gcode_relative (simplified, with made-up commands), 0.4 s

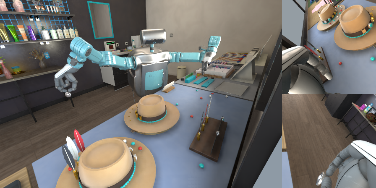R 508 -692 1082, 10 -4 -99, -49 -87 -1, 0, tips 18 35 106, 19 55 108, 7 45 63. L 559 162 1040, -4 -2 -100, -51 86 0, 20, tips 15 -23 124, 15 -71 125, 7 -44 74. Base. Camera 1158 -608 1320, -82 37 -44, 44 90 -6

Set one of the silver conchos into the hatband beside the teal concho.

T1 G91 G1 X1.1 Y5.4 Z-1.0 A0.0 B0.0 C1.5 S0.1
T2 G91 G1 X0.0 Y-3.8 Z-1.0 A0.7 B-0.9 C-1.5 S19.9
M100 (base) 0.0 0.0 0.1
